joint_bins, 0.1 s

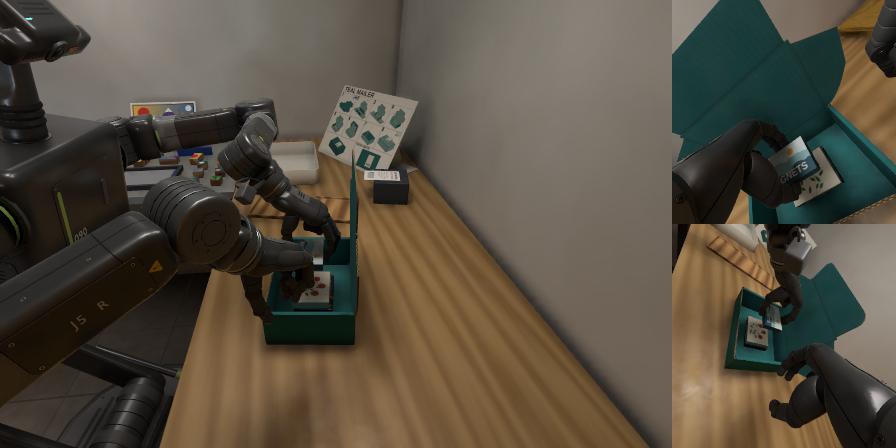R joints 106 62 -82 111 101 -64 -12, 487 -202 173, 8 -3 -100, 50 87 1, 36, tips 15 21 124, 24 72 125, 6 73 125, -10 40 66, -22 39 59. L joints 104 19 -88 106 57 -89 86, 517 -6 126, 2 -1 -100, -100 0 -2, 50, tips 15 -13 124, 24 -77 125, 6 -77 125, -10 -43 56, -22 -42 51. Torso joints 188. Base. Camera 573 -594 539, -1 86 -51, 100 0 -1

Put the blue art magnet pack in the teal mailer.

128 128 128 128 128 128 128 95 128 128 128 128 128 128 128 128 128 128 128 128 128 128 128 125 128 126 129 125 130 129 93 128 128 128 128 128 128 128 128 128 128 128 128 128 128 128 128 128 128 128
